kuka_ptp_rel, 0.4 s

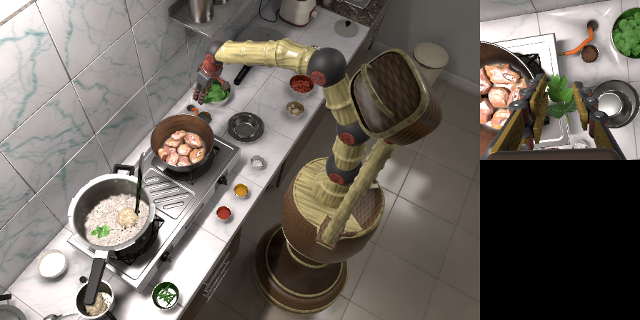R joints 5 7 21 90 1 47 4, 653 -51 334, 25 -1 -97, -16 -99 -3, 35. Torso joints 254. Base. Camera 63 855 1618, 21 -48 -85, -88 -47 4

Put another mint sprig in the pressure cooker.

PTP_REL {A1 -10.09, A2 4.19, A3 -2.57, A4 -6.32, A5 -2.82, A6 4.63, A7 10.10}
GRIP(34.0)
